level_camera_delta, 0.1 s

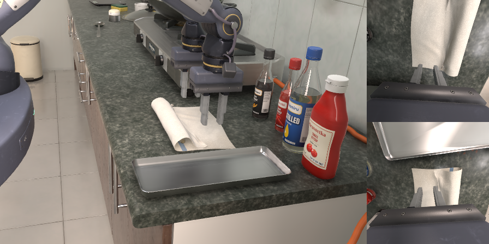R 87 372 835, -1 100 -1, -96 -1 -27, 28. L 40 372 1004, -1 100 0, -96 -1 -27, 28. Base. Camera 425, 2 42 91, 100 -5 0

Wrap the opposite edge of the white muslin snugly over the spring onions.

R532508504500500501500 L535507508500500501500 B500500500
